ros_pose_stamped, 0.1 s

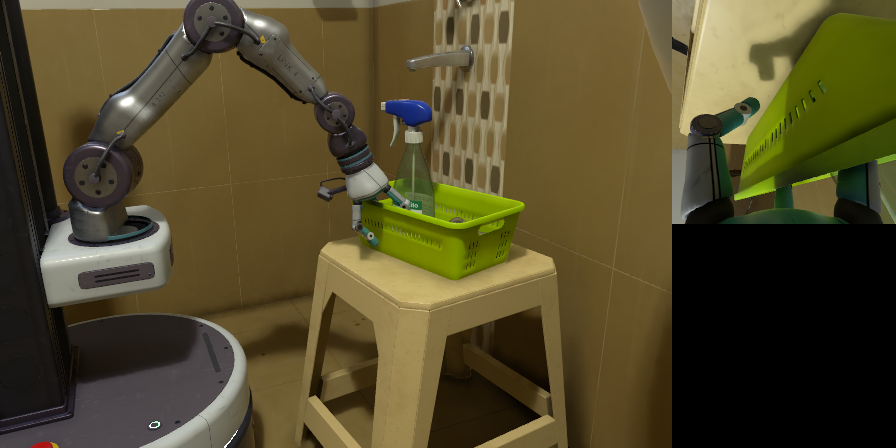R 510 -120 474, 38 -10 -92, 90 25 34, 55, tips 0 -34 123, 30 17 123, -30 17 123. Camera 87 -966 785, 34 89 -30, 93 -37 -3
pose: {position: {x: 0.5101, y: -0.1203, z: 0.4737}, orientation: {x: 0.607, y: 0.769, z: 0.079, w: 0.184}}
gripper: {position: 0.0548}
thumb: {thumb_x: 0.0000, thumb_y: -0.0340, thumb_z: 0.1230}
index: {index_x: 0.0296, index_y: 0.0171, index_z: 0.1232}
middle: {middle_x: -0.0295, middle_y: 0.0171, middle_z: 0.1235}

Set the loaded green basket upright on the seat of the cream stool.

pose: {position: {x: 0.5051, y: -0.1163, z: 0.4972}, orientation: {x: 0.607, y: 0.769, z: 0.079, w: 0.184}}
gripper: {position: 0.0546}
thumb: {thumb_x: 0.0000, thumb_y: -0.0338, thumb_z: 0.1230}
index: {index_x: 0.0289, index_y: 0.0170, index_z: 0.1232}
middle: {middle_x: -0.0297, middle_y: 0.0170, middle_z: 0.1232}
